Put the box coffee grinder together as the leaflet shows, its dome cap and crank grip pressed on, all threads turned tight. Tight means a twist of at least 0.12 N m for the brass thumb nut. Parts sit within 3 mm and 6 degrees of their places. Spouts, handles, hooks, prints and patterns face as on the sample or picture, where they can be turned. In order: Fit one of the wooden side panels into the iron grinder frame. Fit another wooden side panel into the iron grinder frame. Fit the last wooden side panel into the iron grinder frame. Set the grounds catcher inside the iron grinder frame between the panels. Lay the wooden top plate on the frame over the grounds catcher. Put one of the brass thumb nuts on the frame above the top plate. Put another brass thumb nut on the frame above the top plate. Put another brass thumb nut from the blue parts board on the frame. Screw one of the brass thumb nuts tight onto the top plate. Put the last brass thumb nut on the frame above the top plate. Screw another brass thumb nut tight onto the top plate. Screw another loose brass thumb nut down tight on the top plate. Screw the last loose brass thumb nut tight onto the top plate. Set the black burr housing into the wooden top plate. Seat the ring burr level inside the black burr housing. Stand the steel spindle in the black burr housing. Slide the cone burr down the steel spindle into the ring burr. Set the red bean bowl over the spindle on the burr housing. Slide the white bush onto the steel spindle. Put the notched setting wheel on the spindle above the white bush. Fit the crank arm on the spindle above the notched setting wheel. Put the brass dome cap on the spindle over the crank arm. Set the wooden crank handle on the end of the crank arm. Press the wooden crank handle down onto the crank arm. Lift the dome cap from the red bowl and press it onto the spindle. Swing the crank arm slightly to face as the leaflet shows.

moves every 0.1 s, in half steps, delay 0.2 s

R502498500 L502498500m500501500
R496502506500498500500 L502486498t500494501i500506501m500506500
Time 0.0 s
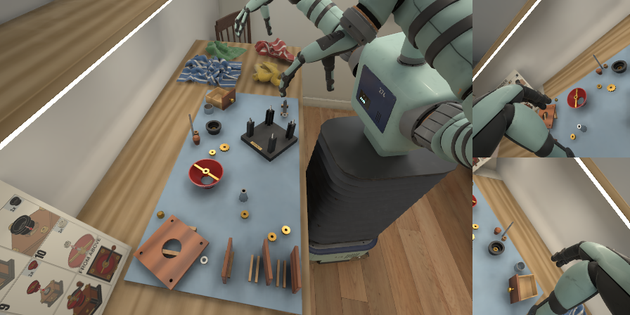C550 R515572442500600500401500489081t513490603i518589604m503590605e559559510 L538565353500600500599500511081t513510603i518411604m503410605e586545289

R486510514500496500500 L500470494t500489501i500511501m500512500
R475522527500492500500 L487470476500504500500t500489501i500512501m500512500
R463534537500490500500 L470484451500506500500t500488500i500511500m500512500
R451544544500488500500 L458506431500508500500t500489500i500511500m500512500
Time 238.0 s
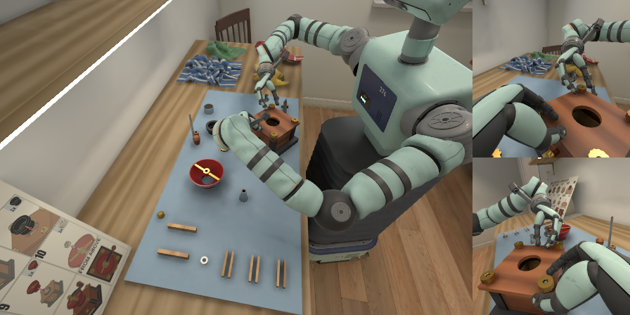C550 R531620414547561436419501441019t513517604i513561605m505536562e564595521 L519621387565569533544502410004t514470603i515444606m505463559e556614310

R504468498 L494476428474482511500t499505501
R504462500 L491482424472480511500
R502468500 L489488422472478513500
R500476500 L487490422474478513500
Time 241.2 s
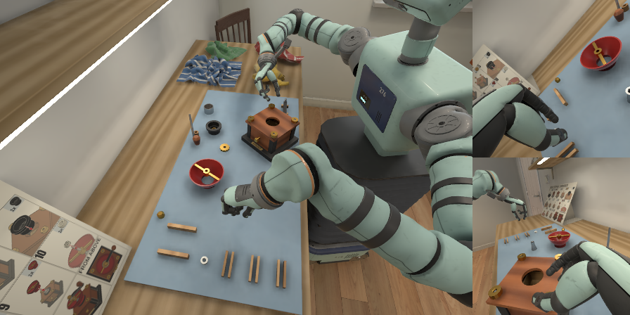C550 R531611414547560435419501442018t513518604i513560605m505536562e564590521 L504614308502600499599497486005t513474604i513448605m505463563e589590273

Rt500476499i506520499m499544538
Rt500482498i505516498m501545525
Ri504508498m502534508
Rt500496499m501517500
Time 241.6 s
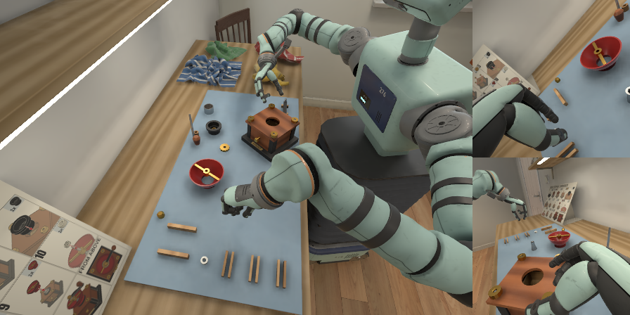C550 R531611414547560435419501442055t513500605i516581606m503555597e564590521 L504614308502600499599497486005t513474604i513448605m505463563e589590273

hold
hold
R500482500500500502500t500502501i500497501m500497500
R494466500502500504500t500504501i500495500m500495500
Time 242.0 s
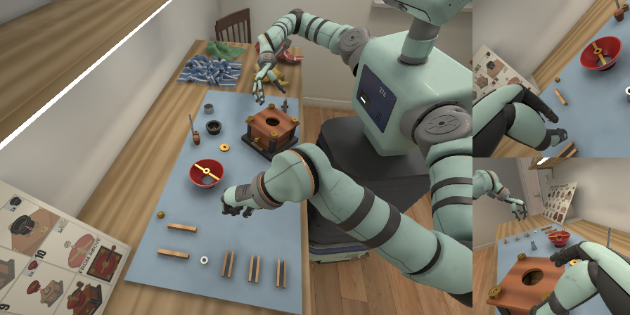C550 R531611414547560435419501442081t512490603i520588605m505589605e564590521 L504614308502600499599497486005t513474604i513448605m505463563e589590273

R478456497508498510500t500505501i500495500
R464456493513494518500t500505501i501498500m500495500
R452472492517492521500i501501499m500495500
R444492492519492525500t500503500i501503498
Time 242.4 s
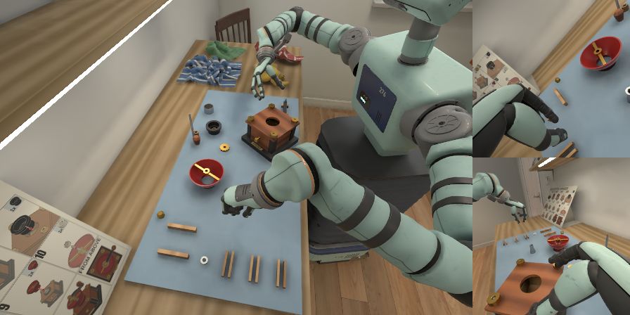C550 R529606414545564438419500442078t512492604i519581607m505585605e562587520 L504614308502600499599497486005t513474604i513448605m505463563e589590273

R444504492521492525500t500503500i500508498
R444512492521490525500
R446518490521490525500t500498499i500506498
R446522490523490525500t500504501i500498500m500496500
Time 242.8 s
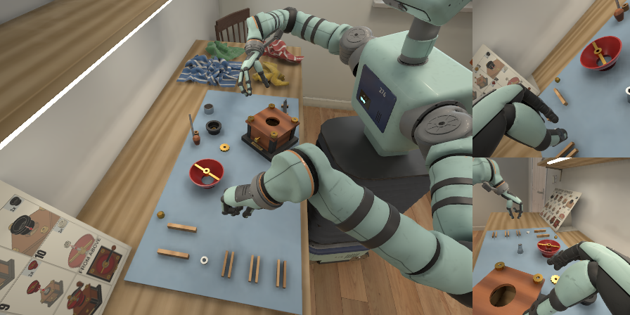C550 R516604412536579451424495436070t513498605i520580607m505580605e554586513 L504614308502600499599497486005t513474604i513448605m505463563e589590273

R444526492523490525500t500501500i500499500m501500500
R444528492523490525500i500495500
R444532490523490523500t500503500i500499500m500499500
R444538490523488523500t500512501i500495501m500494500
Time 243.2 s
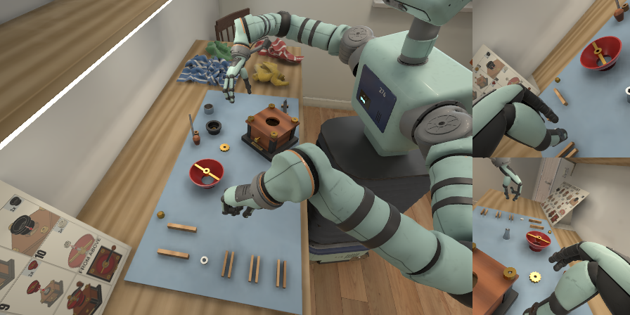C550 R503609411524592468431493428069t513500605i520584606m505578605e546587504 L504614308502600499599497486005t513474604i513448605m505463563e589590273

R446544490525488523500t500499500i500500499m500501500
R446550492525488521500i500499499
R454556494521490517500t500493499i500500499
R464558495517492515500
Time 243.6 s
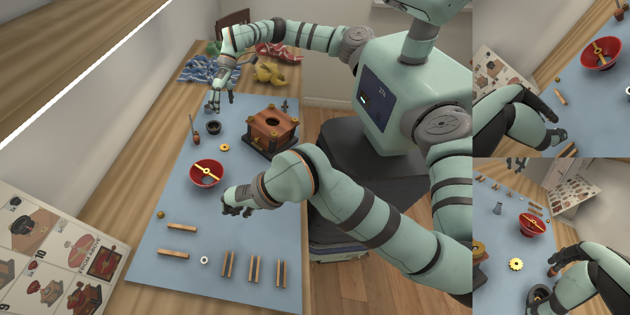C550 R489618409510599487439496421060t513506606i520580606m505576605e540590493 L504614308502600499599497486005t513474604i513448605m505463563e589590273

R478548497
R494534500504500504500
R500518502
R502502502500500502500
